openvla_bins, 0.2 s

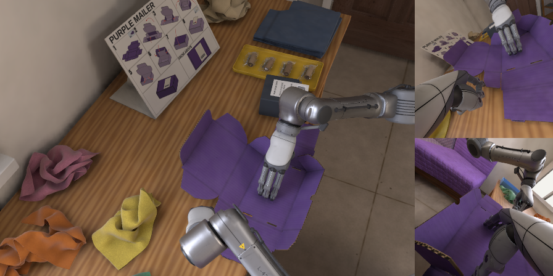R 201 118 1247, -2 66 75, -44 67 -59, 104, tips 9 -11 132, 25 113 135, 6 113 135, -11 113 132. L -1 253 1123, 0 60 80, 6 80 -60, 0, tips 27 -85 102, 31 -114 134, 6 -43 73, -11 -41 63. Base. Camera 1832, -1 -64 -77

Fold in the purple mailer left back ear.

128 128 128 128 128 128 229 128 127 128 128 128 128 128 128 128 128 128 128 139 131 130 128 128 128 0 128 128 128 128 128 128 128 128 127 128 128 128 128 128 128
